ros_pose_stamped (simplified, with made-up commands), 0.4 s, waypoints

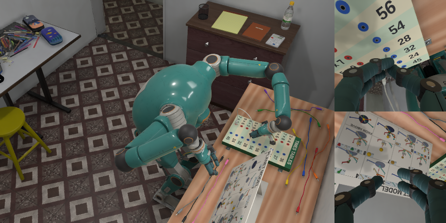R 369 -398 1080, 46 21 -87, -49 87 -5, 22, tips 0 -20 145, 12 19 147, -12 19 147. L 423 51 850, -53 16 -83, -55 -81 19, 0, tips 0 4 143, 12 -2 145, -12 -13 148. Base. Camera 562 -1157 2193, -33 61 -72, 88 48 0
right_pose: {position: {x: 0.3685, y: -0.3981, z: 1.0799}, orientation: {x: -0.252, y: 0.932, z: 0.042, w: 0.256}}
right_gripper: {position: 0.0220}
right_thumb: {thumb_x: 0.0000, thumb_y: -0.0201, thumb_z: 0.1455}
right_index: {index_x: 0.0115, index_y: 0.0190, index_z: 0.1470}
right_middle: {middle_x: -0.0115, middle_y: 0.0190, middle_z: 0.1470}
left_pose: {position: {x: 0.4228, y: 0.0514, z: 0.8496}, orientation: {x: 0.908, y: -0.305, z: -0.288, w: 0.010}}
left_gripper: {position: 0.0000}
left_thumb: {thumb_x: 0.0000, thumb_y: 0.0044, thumb_z: 0.1429}
left_index: {index_x: 0.0115, index_y: -0.0022, index_z: 0.1447}
left_middle: {middle_x: -0.0115, middle_y: -0.0133, middle_z: 0.1479}
base: {forward: 0.0000, left: 0.0000, turn_left: 0.000}

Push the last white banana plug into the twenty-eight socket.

right_pose: {position: {x: 0.3686, y: -0.3979, z: 1.0801}, orientation: {x: -0.252, y: 0.932, z: 0.042, w: 0.256}}
right_thumb: {thumb_x: 0.0000, thumb_y: -0.0199, thumb_z: 0.1459}
right_index: {index_x: 0.0115, index_y: 0.0187, index_z: 0.1471}
right_middle: {middle_x: -0.0115, middle_y: 0.0187, middle_z: 0.1471}
left_pose: {position: {x: 0.4230, y: 0.0520, z: 0.8479}, orientation: {x: 0.908, y: -0.306, z: -0.285, w: 0.012}}
left_thumb: {thumb_x: 0.0000, thumb_y: -0.0018, thumb_z: 0.1401}
left_index: {index_x: 0.0115, index_y: 0.0018, index_z: 0.1427}
left_middle: {middle_x: -0.0115, middle_y: -0.0020, middle_z: 0.1436}
base: {forward: 0.0000, left: 0.0001, turn_left: 0.000}
